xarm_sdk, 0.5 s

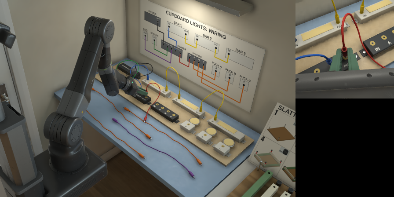R 645 116 72, 72 -35 -60, -43 -90 0, 12. Camera -469 -955 1233, 57 54 -61, 69 -72 1
arm.set_servo_cartesian([644.7, 116.0, 71.8, 179.9, -52.8, -25.7])
arm.set_gripper_position(91)

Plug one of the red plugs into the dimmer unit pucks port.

arm.set_servo_cartesian([644.4, 115.5, 58.9, 179.9, -52.7, -25.7])
arm.set_gripper_position(3)
